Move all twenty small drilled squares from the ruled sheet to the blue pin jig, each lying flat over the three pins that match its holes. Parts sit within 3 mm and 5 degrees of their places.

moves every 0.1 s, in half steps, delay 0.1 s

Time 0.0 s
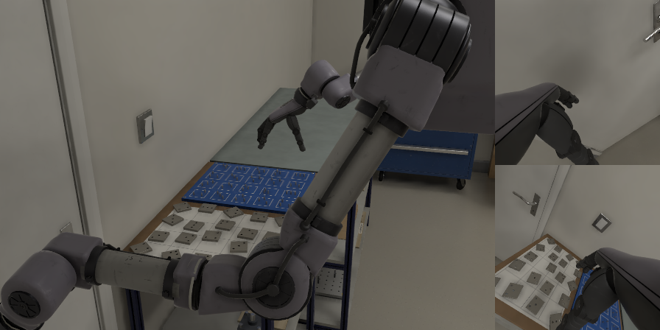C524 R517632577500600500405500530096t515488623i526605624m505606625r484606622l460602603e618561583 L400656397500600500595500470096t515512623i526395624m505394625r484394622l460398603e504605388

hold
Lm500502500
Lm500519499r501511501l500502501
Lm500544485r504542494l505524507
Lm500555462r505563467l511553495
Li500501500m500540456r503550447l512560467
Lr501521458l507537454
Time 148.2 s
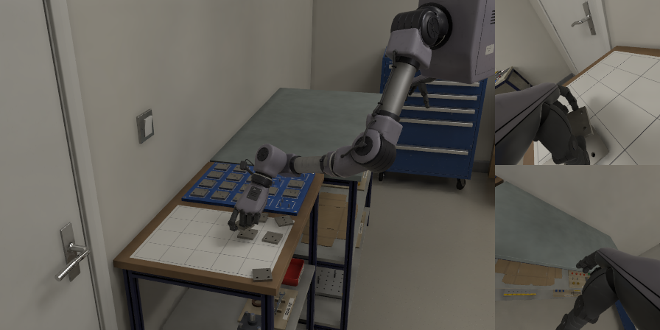C524 R666657756500600500432500574096t515488623i526605624m505606625r484606622l460602603e757585710 L489696578488599509550498587028t514483609i524425610m505455562r488457556l472460551e575628553

L526500588502534499500
L526500588500534500500
L527500590500536500500
L526498588503536501500
L527498590503536501500
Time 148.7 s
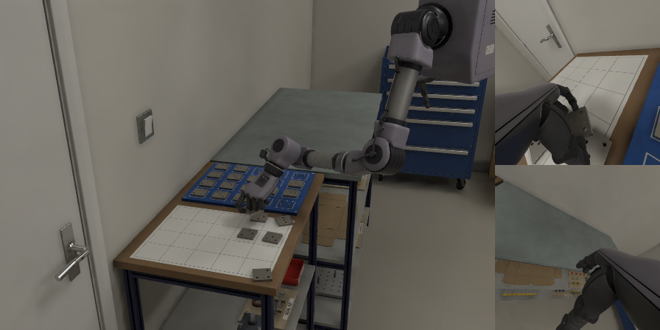C524 R666657757500600500432500574096t515488623i526605624m505606625r484606622l460602603e757586710 L496696602492599512576498565028t514483608i524425610m505455562r488457556l472460551e585636563

L527500590500536500500
L525500593500536500500
L527500590502536499500
L526500588502536499500
L525500586502536499500
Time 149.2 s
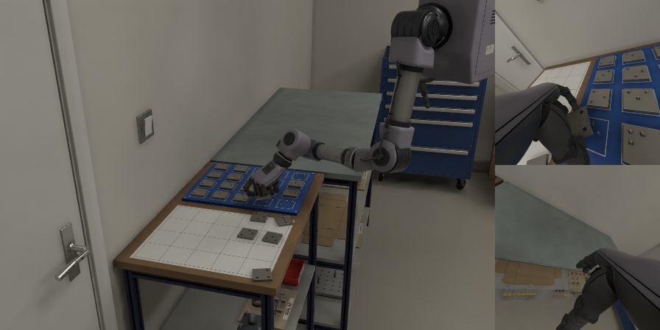C524 R666657757500600500432500574096t515488623i526605624m505606625r484606622l460602603e757586710 L504696627496599515593498536028t514483608i524425610m505455562r488457556l472460551e593642577

L526498588502536499500
L527498590500536500500
L526500588500534500500
L527500590502534499500
L525500578502532499500
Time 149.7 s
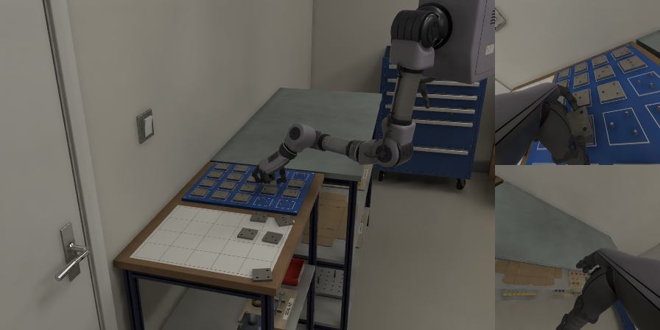C524 R666657757500600500432500574096t515488623i526605624m505606625r484606622l460602603e757586710 L512696652502599515600498503028t514483608i524425610m505455562r488457556l472460551e599644593

L521502567502528499500
L514506546500518500500
L508508529501510502500
L505506513502506499500
L501504504
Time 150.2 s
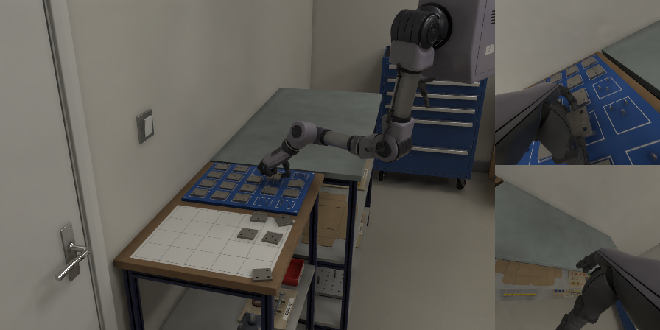C524 R666657757500600500432500574096t515488623i526605624m505606625r484606622l460602603e757586710 L516698665504599515599498484028t514483608i524425610m505455562r488457556l472460551e602643603

hold
L500500500
hold
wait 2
L501500504498496501500
L503502508496492501500
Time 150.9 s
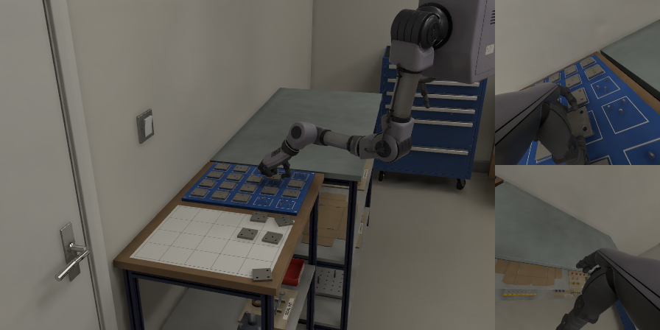C524 R666657756500600500432500574096t515488623i526605624m505606625r484606622l460602603e757585710 L516698666505599515599497484028t514483608i524425610m505455562r488457556l472460551e601643603

L503506508
L499506503
L497508499
L497508499
L500508500
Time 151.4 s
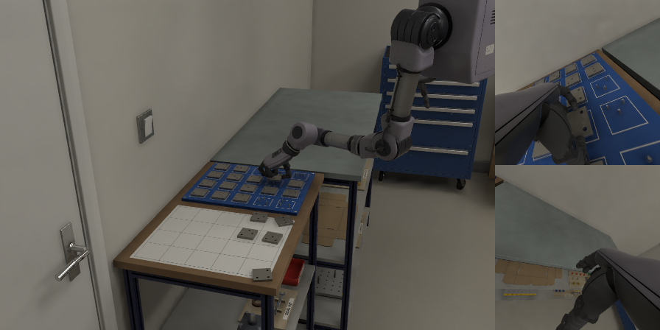C524 R666657756500600500432500574096t515488623i526605624m505606625r484606622l460602603e757585710 L517700667504599514599498487028t514483608i524425610m505455562r488457556l472460551e602643605

L500510500
L500510500
L500510500
L500510500
L500508500
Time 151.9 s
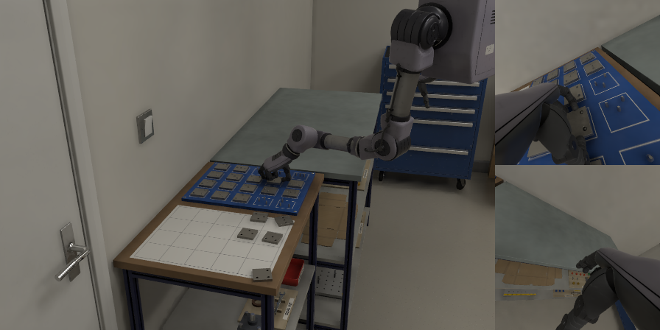C524 R666657756500600500432500574096t515488623i526605624m505606625r484606622l460602603e757585710 L517703667504599514599498487028t514483608i524424610m505455562r488457556l472460551e601643605

L500504500
hold
hold
Lt502494499i500507498
L500496500t500500501i500501500
L500492500t500501500i500499500
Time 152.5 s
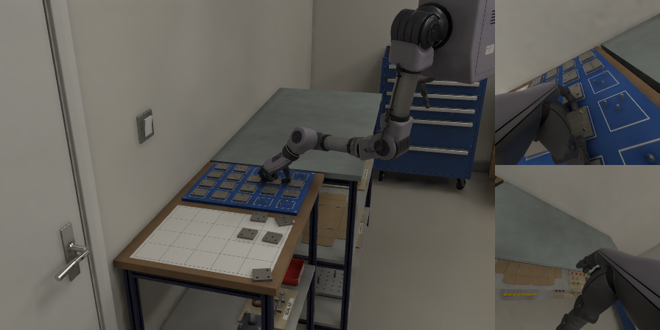C524 R666657756500600500432500574096t515488623i526605624m505606625r484606622l460602603e757585710 L517704667504599514599498487029t514483609i524424610m505455562r488457556l472460551e601643605

L500488500500502500500
L500482500502506499500t500501499i500499500
L501478497503506501500t500503501i500497502m500501503r500501502l500501502
L499474490502504499500t501505506i501494507m500501507r500501505l500501504
L496474482t501504505i500495505m500502507r500501506l501502505
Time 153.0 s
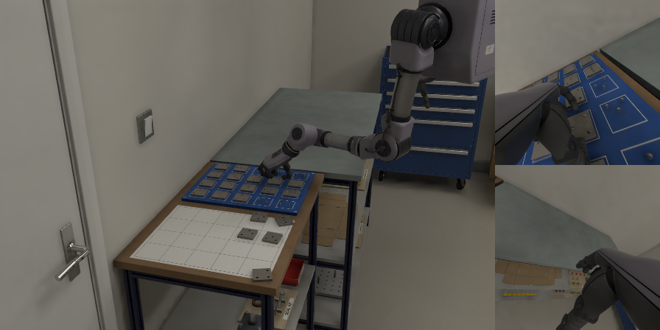C524 R666657756500600500432500574096t515488623i526605624m505606625r484606622l460602603e757585710 L517699666504599515599498484032t514486609i524421611m505456564r488458557l472461552e602643604

L489482462500500500500t501502503i500498503m500501507r500501506l500501505
L486492439t501501502m500500505r500501505l500501504
L479498420500498500500r500501504l500500503
L476500411m500499502
L476500407500498500500
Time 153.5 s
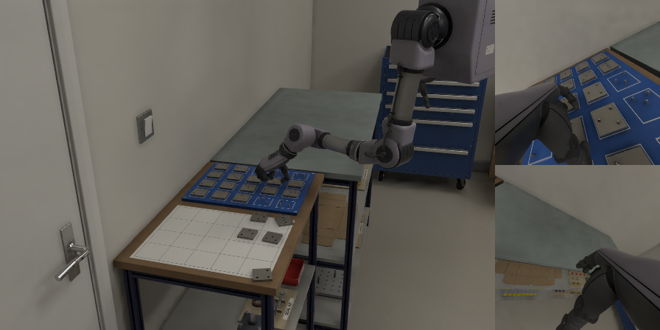C524 R666657756500600500432500574096t515488623i526605624m505606625r484606622l460602603e757585711 L513696651505599515599498484037t515490615i524418616m505457573r489460565l473462559e600644592

L477500402
L478500404500498500500
L476500407
L476500407500498500500
L476500407
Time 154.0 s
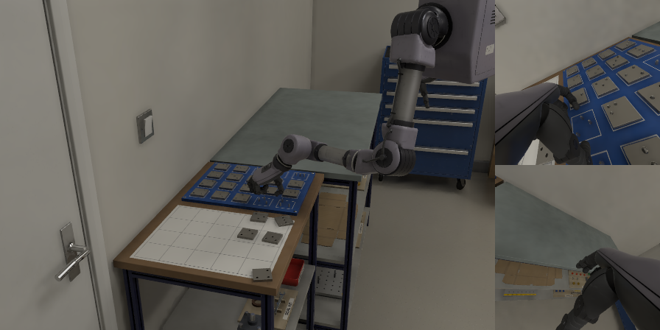C524 R666657757500600500432500574096t515488623i526605624m505606625r484606622l460602603e757585711 L506696625504599515599498486037t515490615i524418616m505456574r489460566l473462559e592639565

L480502418500498500500
L482508430
L487520450500498500500
L492526469
L497522486
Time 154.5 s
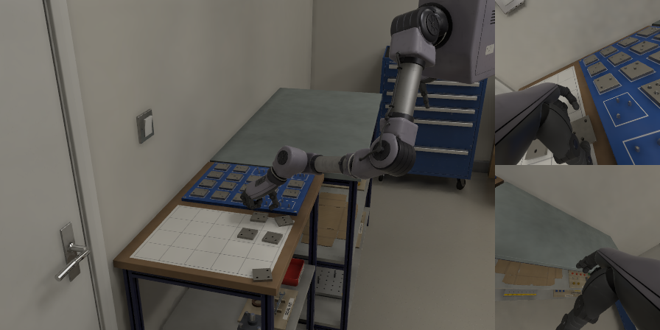C524 R666657756500600500432500574096t515488623i526605624m505606625r484606622l460602603e757585711 L501699607504599515599498488037t515490615i524418616m505456574r489460566l473462559e586629547

L500510494
hold
L499500498
hold
hold
L501514502
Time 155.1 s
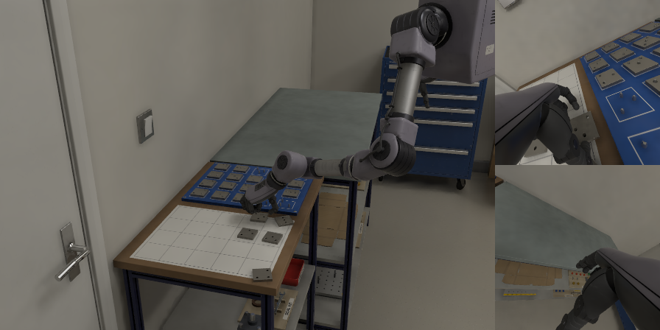C524 R666657756500600500432500574096t515488623i526605624m505606625r484606622l460602603e757585710 L501701605504599515599498488037t515490615i524418616m505456574r489460566l473462559e586629547

L501526502
L501526502
L500518500t500498498i500502498
L500514500t500495493i500505494
L502518499
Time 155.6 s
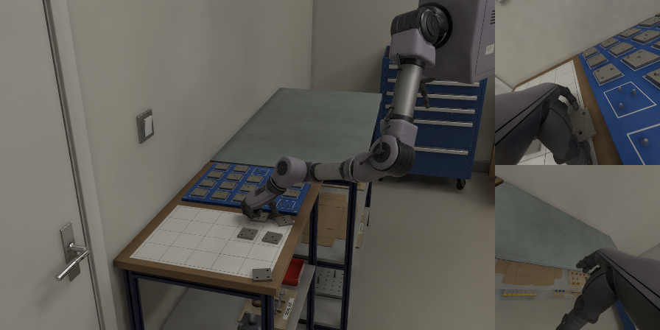C524 R666657756500600500432500574096t515488623i526605624m505606625r484606622l460602603e757585710 L501705605504599515599498488036t515489614i524419614m505456574r489460566l473462559e587631550

L502520499t500495496i500505496
L504520499t500501501i499505499
Lt501491499i500508498m500500499r500500499l500500499
L508518497t502481496i499516495m500500497r500500497l500500497
Lt502473493i498522491
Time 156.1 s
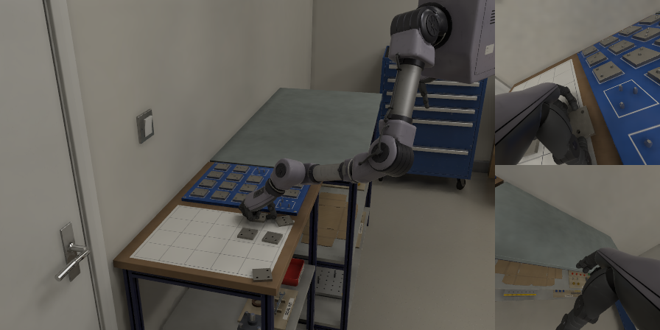C524 R666657756500600500432500574096t515488623i526605624m505606625r484606622l460602603e757585710 L500707606505599515599497487029t515485608i523425609m505456574r489460565l473462559e587632552

L508516497t502474494m500500497r500500497l500500498
L508506497t502474493i498522491m500500497r500500497l500500498
L506492500t502477494i498519493m500500497l500500498
L506476506t503481495i499517494m500500497r500500497l500500498
L502460518t504484496i499516494m500500497l500499498
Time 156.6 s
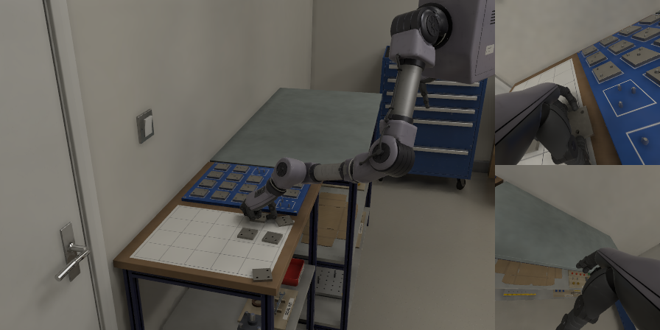C524 R666657757500600500432500574096t515488623i526605624m505606625r484606622l460602603e757586711 L501706606505599515599497488027t513482609i523425610m505456568r489460560l473462555e587631551

L499458540t504486496i499514495m500500497r500499497l500499498
L500464561t503487496i499511496m500500497l500499498
L501472582500502500500t503489497i499510497m500500497r500499498l500499498
L501480595t503490497i499509497m500499498r500499499
L501492597500502500500i499508497r500499499l500499499
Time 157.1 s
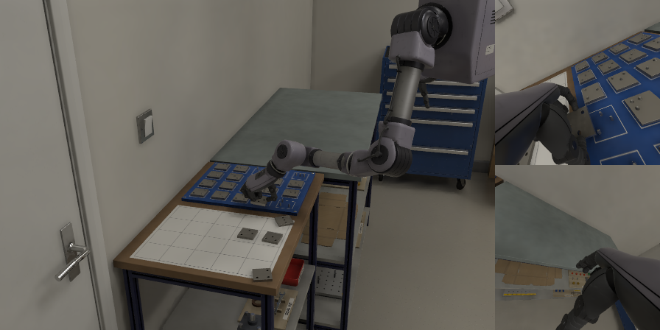C524 R666657756500600500432500574096t515488623i526605624m505606625r484606622l460602603e757586710 L501697621504599515599498487027t514483609i523425610m505456564r488459557l472461552e587635558

L502498599t502491498m500499499r500499499
L503498601500502500500r500499499
L502498599
L501498597
L502498599500502500500t502489497
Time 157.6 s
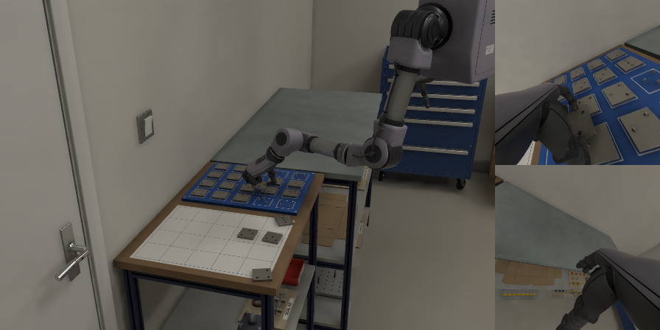C524 R666657756500600500432500574096t515488623i526605624m505606625r484606622l460602603e757586710 L502696648505599515599497486028t515484609i523426609m505455562r488457556l472460551e589642585

L502498599t502487497i499511497m500500501r500500501
L501500597501502502500t503480494i499517494
L502500599t502482495i499515495
L502500599t502485495i499513495
L501498589t502487496i499512496m500500499r500500499
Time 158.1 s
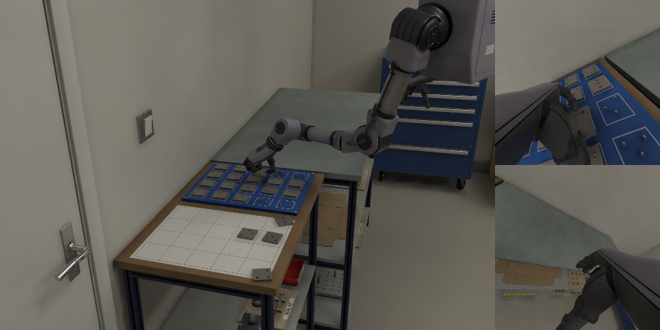C524 R666657756500600500432500574096t515488623i526605624m505606625r484606622l460602603e757586710 L503696675504599515599498484028t514483609i523425610m505455563r488457556l472460551e589640610

L501500570500502500500t503488497i499510497
L502506548t502490497i499509497
L502510531i499508497
L501508516i499508498
L500502506t502491498
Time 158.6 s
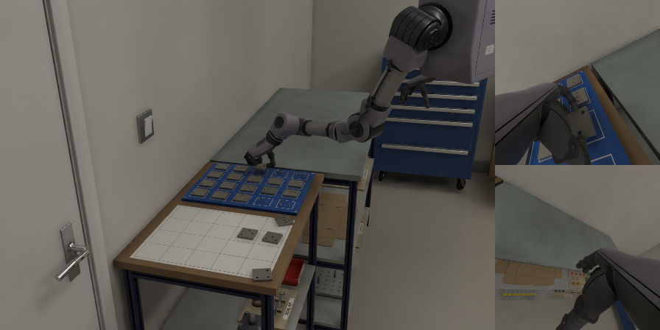C524 R666657757500600500432500574096t515488623i526605624m505606625r484606622l460602603e757586710 L504698690505599515599498483028t514483609i523425609m505455562r488457555l472460551e586635625

hold
hold
L500500500499500498500
L496502501494500489500
L495504504490500482500
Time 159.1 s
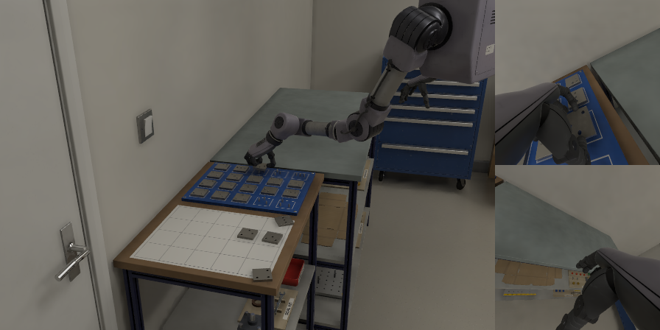C524 R666657756500600500432500574096t515488623i526605624m505606625r484606622l460602603e757585710 L504698690506599514599496483028t515483609i523425610m505455562r488457555l472460551e585634626

L495502504493500486500
L500504500
L501508497
L499510498
L498508501
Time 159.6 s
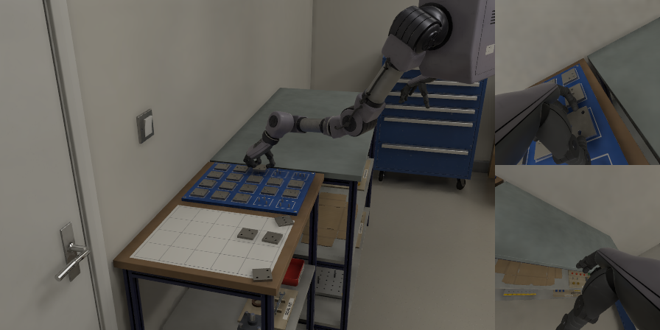C524 R666657756500600500432500574096t515488623i526605624m505606625r484606622l460602603e757585710 L504700690514598510598487484028t515483609i523425610m505455562r488457555l472460551e581631629

L498508501
L500508500
L500508500
L500508500
L500508500
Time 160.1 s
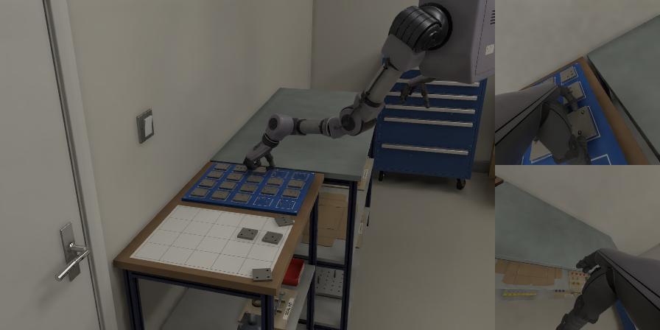C524 R666657756500600500432500574096t515488623i526605624m505606625r484606622l460602603e757585710 L504703690514598510598487484028t515483609i523425610m505455562r488457555l472460551e580631629

hold
L500502500
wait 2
L500500500t501495499i500504499
L500496500t500501500i500501500
L500492500501500504500i500499500
L500488500503500508500t500501500
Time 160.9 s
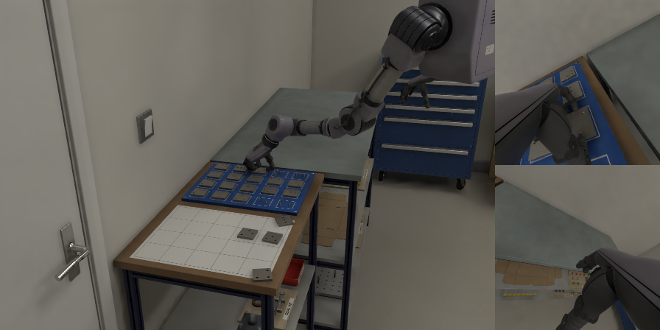C524 R666657757500600500432500574096t515488623i526605624m505606625r484606622l460602603e757586710 L503703690514599510598488484029t515484609i523425610m505455562r488457555l472460551e580631629

L502482499506500513500t500501500i500499500
L501478497509500514500t500503501i500496502m500501504r500501503l500501503
L501478491505500509500t500505505i500493507m500501506r500503506l500501504
L498478482m500500506r500503507l500501504
L495484460t501502503i500497503m500500506r500501506l500501504
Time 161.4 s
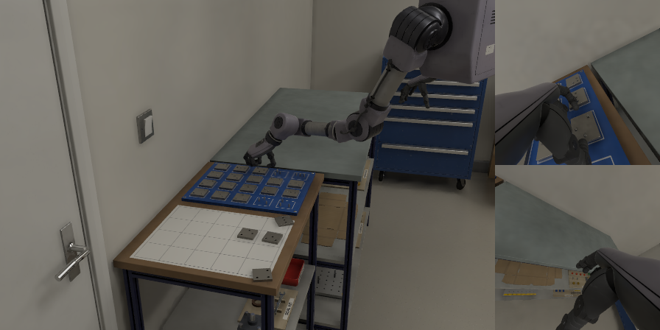C524 R666657756500600500432500574096t515488623i526605624m505606625r484606622l460602603e757585711 L503697689505599515599498483036t515488612i524419615m505456567r489459560l473461554e585634625

L492494435t501501501m500500505r500500504l500501504
L494500413m500501504r500500503
L492500403500502500500t500500501m500501503l500501502
L490500398
L489500400
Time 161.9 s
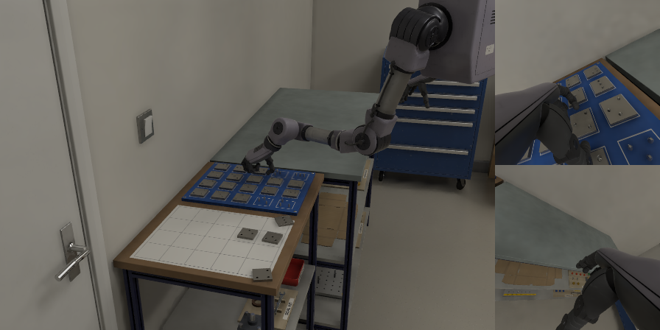C524 R666657756500600500432500574096t515488623i526605624m505606625r484606622l460602603e757585711 L501696668505599515598498483037t515490615i524418616m505457574r489460566l473462559e587640609

L488500398
L490500398
L491502400500502500500
L488502398
L488500398
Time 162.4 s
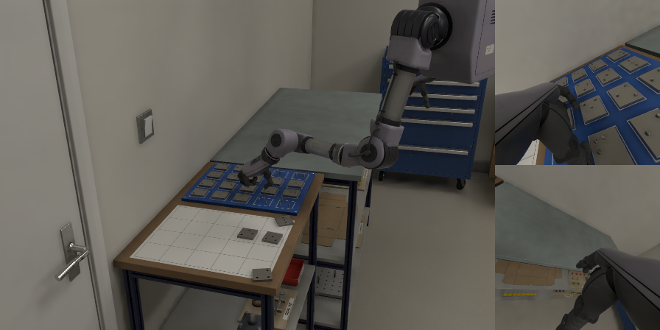C524 R666657757500600500432500574096t515488623i526605624m505606625r484606622l460602603e757585711 L498696640505599515598498482037t515490615i524418616m505457574r489460566l473463559e586641583

L490498398
L490500398
L490500398500502500500
L489500400
L489500400
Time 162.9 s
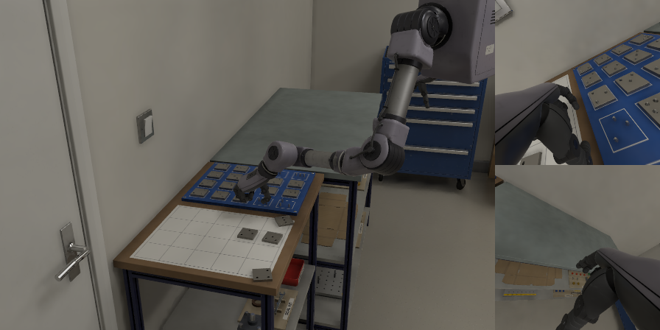C524 R666657757500600500432500574096t515488623i526605624m505606625r484606622l460602603e757585711 L495696613505599515598498481037t515490615i524418616m505457574r489460566l473463559e581632554

L490500398
L491500400
L491504412500502500500
L493508424
L496520446
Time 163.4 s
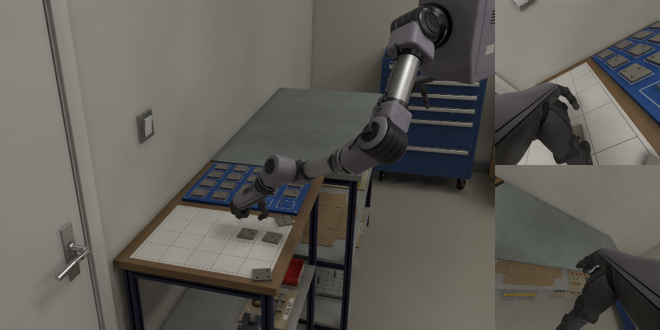C524 R666657756500600500432500574096t515488623i526605624m505606625r484606622l460602603e757585711 L492696587505599515598498480037t515490615i524418616m505457574r489460566l473463559e575614534

L497528465
L499522485
L500508494
L499502496
hold
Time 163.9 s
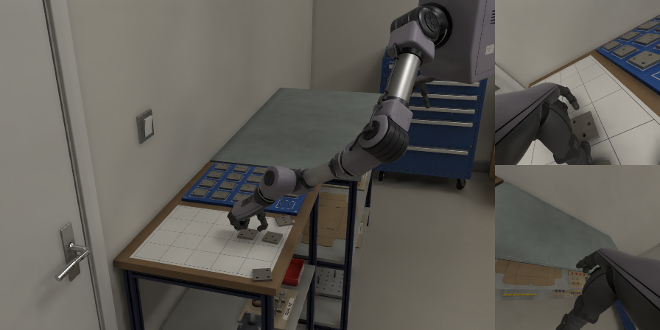C524 R666657756500600500432500574096t515488623i526605624m505606625r484606622l460602603e757585711 L492701580505599515598498480037t515490615i524418616m505457574r489460566l473463559e575613532

hold
hold
L501512502
L501526504
L501526504
L500520500t500498498i500502498
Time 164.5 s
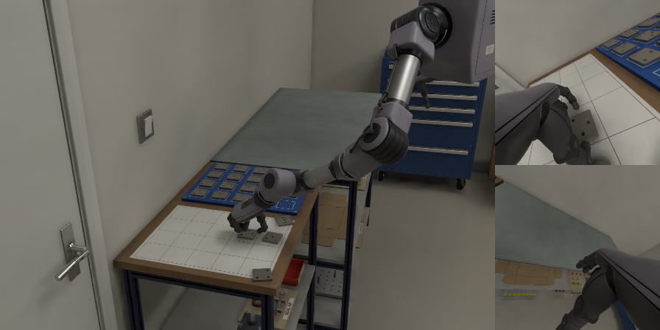C524 R666657756500600500432500574096t515488623i526605624m505606625r484606622l460602603e757586710 L491703580505599515598498480037t515490615i524418616m505457574r489460566l473463559e576615535

L499516498t500495493i500505493
L502518499i500505494
L502520499t500495496i500505497
L502518499i500501500
L504518499t500490499i499508498m500500498r500500499l500500499
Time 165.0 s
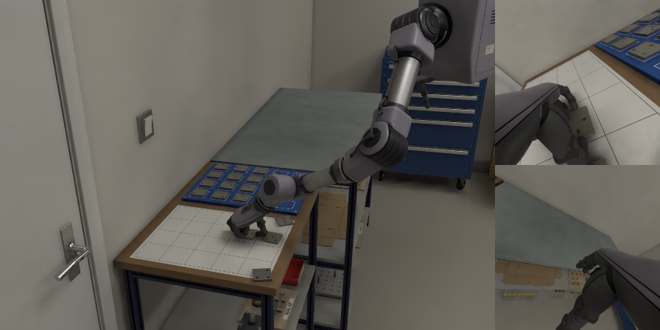C524 R666657756500600500432500574096t515488623i526605624m505606625r484606622l460602603e757585710 L491707580505599515598498480030t516485608i524423609m505457574r489460566l473463559e577619538

L506516498500500500500t501481497i499516495m500500497r500500497l500500498
Lt501474493i498523490m500500497l500500497
L506514498i498522491m500500497r500500497
L505504496t502474493m500500497r500500497l500500498
L505492496t502476494i498521492m500500497l500500498
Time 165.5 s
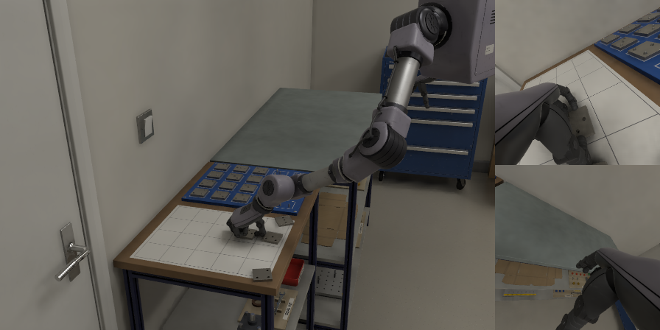C524 R666657756500600500432500574096t515488623i526605624m505606625r484606622l460602603e757586710 L491707581506599515598497479027t515483608i524425608m505457571r489460563l473463557e577619538

L504474501501498502500t502480495i498519493m500500497r500500497l500500498
L503460508501494502500t503482495i499517493m500500497l500500498
L503458516500486500500t504485496i499515495m500500497r500499497l500499498
L506464523500478500500t504486496i499514495m500500497l500499498
L508474531500470500500t503487497i499513496
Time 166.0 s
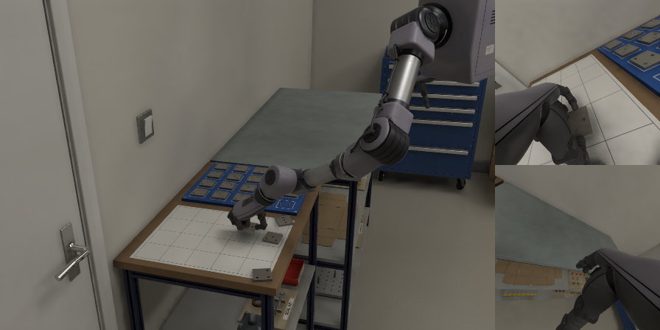C524 R666657756500600500432500574096t515488623i526605624m505606625r484606622l460602603e757585711 L492700582504599515599498485027t514482608i524424609m505457566r489460558l473462553e576614533

L510482537500466500500m500499498r500499499l500499499
L511490538500464500500t502488497i499512496l500499499
L510498537500466500500m500499499r500499499
L511500538500466500500
L511500538500464500500r500499499l500499499
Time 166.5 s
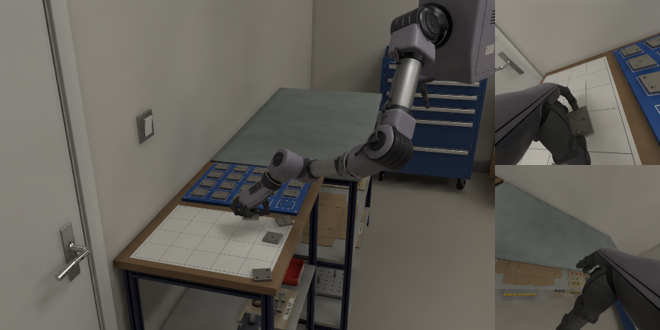C524 R666657756500600500432500574096t515488623i526605624m505606625r484606622l460602603e757586710 L495696591500599516599498516028t515483608i524424609m505456563r488458556l472461552e581622539

L509500539500464500500
L509500539500466500500
L511500538500466500500
L510500537500464500500
L510500537500464500500
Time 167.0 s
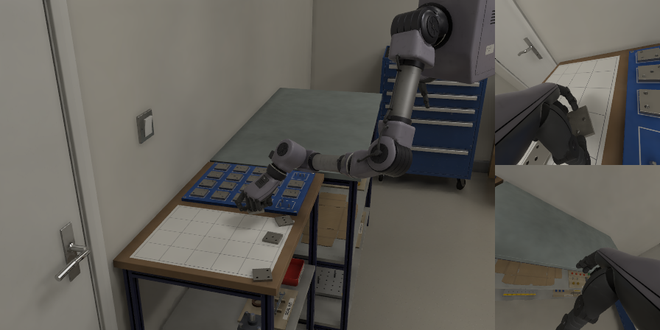C524 R666657756500600500432500574096t515488623i526605624m505606625r484606622l460602603e757586710 L497696601494599515588498548028t515483608i524424609m505455563r488457555l472460551e587634556

L509500539498464501500
L509500539497464499500
L511500538499466498500
L510498537500466500500
L510500537500466500500
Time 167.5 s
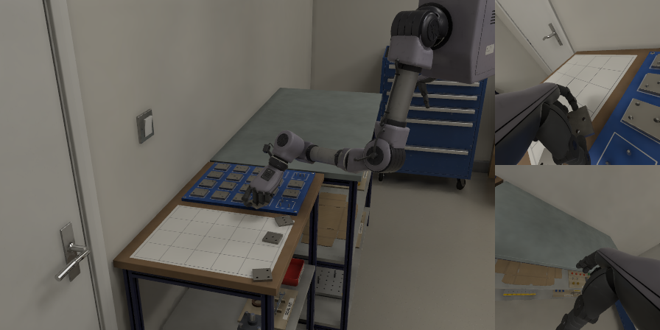C524 R666657757500600500432500574096t515488623i526605624m505606625r484606622l460602603e757586710 L500696612490599512567498575028t515483608i524424609m505455563r488457555l472460551e588641576

L509500539500464500500
L509498539500464500500
L509498537500464500500
L510500537500466500500
L510500535498470501500
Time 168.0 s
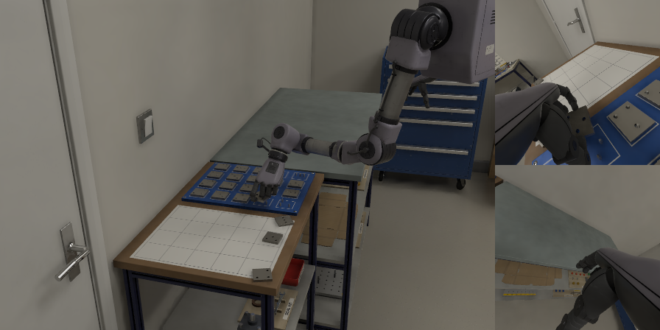C524 R666657756500600500432500574096t515488623i526605624m505606625r484606622l460602603e757586710 L503696622486599508538497592028t515483608i524424609m505455563r488457555l472460551e586642595

L508502529499474498500
L505506520499480498500
L502508512500488500500
L502508506
hold
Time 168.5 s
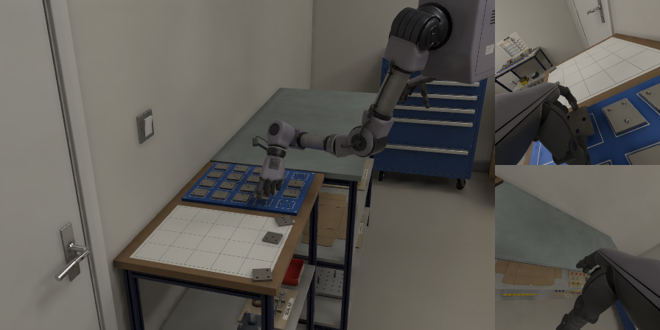C524 R666657757500600500432500574096t515488623i526605624m505606625r484606622l460602603e757586710 L505697628485599505517498599028t515483608i524424609m505455563r488457555l472460551e583640606

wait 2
L500500500
Lt503488498
L500504500500498500500
L499508503499496498500
L499510503499496498500
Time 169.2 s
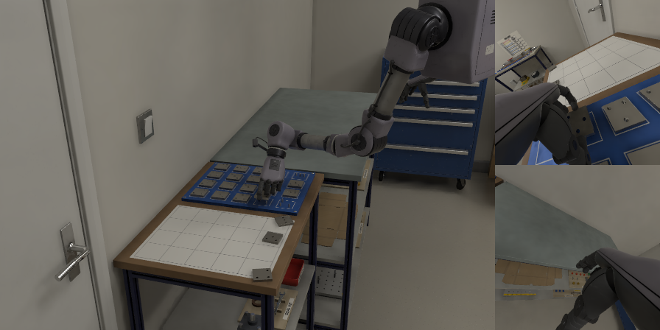C524 R666657756500600500432500574096t515488623i526605624m505606625r484606622l460602603e757585710 L505698628485599505516498599028t515483609i524424609m505455563r488457555l472460551e583640606

L499510503
L500510500500498500500t502487497i499513495
L500510500
L500510500
L500510500
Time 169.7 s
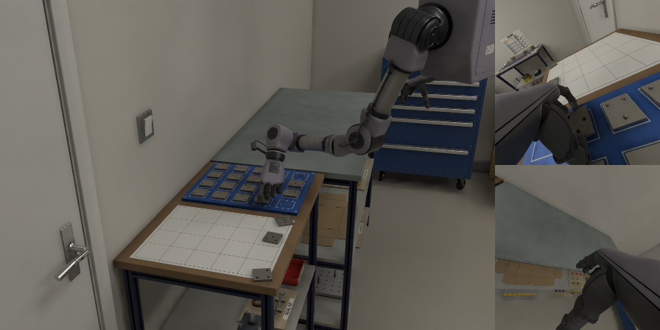C524 R666657757500600500432500574096t515488623i526605624m505606625r484606622l460602603e757585710 L505701629486599504514498599028t516483609i524425609m505455563r488457555l472460551e582639608

L499510498
L499508498
L499508498
hold
hold
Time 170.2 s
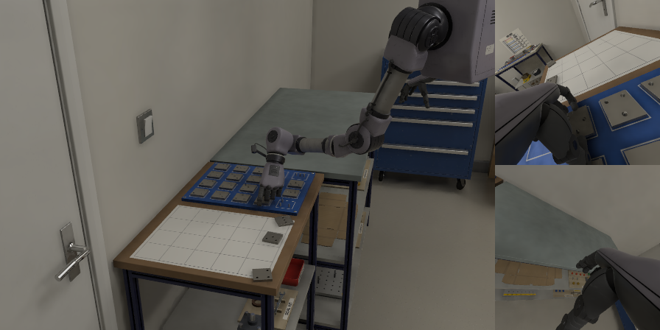C524 R666657757500600500432500574096t515488623i526605624m505606625r484606622l460602603e757585710 L505704629485599504514498599028t515483609i524425609m505455563r488457555l472460551e582639608

Li499512496
L500500500t501494499i499506498
L500498500498500501500t500501500i500501500
L500494500i500499500
L500488500500502500500
L500482500500504500500t500501500i500499500
